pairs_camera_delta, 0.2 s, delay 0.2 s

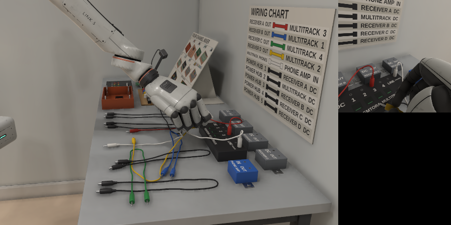R 82 46 945, 38 77 50, 67 14 -73, 0, tips 25 53 155, 26 79 157, 9 64 90, -14 60 80, -31 59 73. Base. Camera 422, 0 -94 -34

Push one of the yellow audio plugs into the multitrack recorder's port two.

position x=+3 y=-29 z=-5 rotation rx=-2.8 ry=-2.0 rz=+0.9 thumb thumb_x=+1 thumb_y=+8 thumb_z=-4 index index_x=+1 index_y=-6 index_z=-4 middle middle_x=+0 middle_y=+0 middle_z=-1 ring ring_x=+0 ring_y=+2 ring_z=-1 little little_x=+1 little_y=+0 little_z=+0
